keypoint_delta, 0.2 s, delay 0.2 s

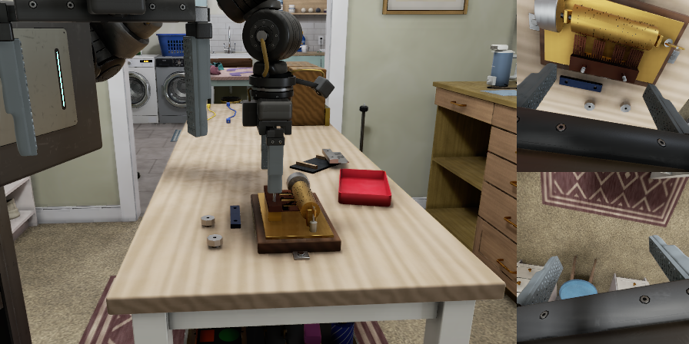R -103 68 328, 0 100 0, 89 0 46, 110. L 19 216 691, -1 100 0, 7 0 -100, 110. Camera 307, 0 30 95, 100 0 0

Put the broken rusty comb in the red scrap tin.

R499499501 L502532500502499498501501498
